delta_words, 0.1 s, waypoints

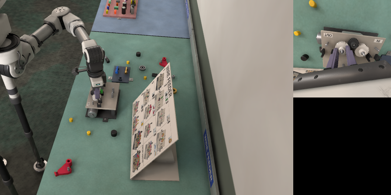R -170 930 977, 0 100 0, -31 0 95, 22. Base. Camera 1016, 5 69 72, 100 -7 0

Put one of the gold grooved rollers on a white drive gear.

R right 0 tipaway 1 B500500500
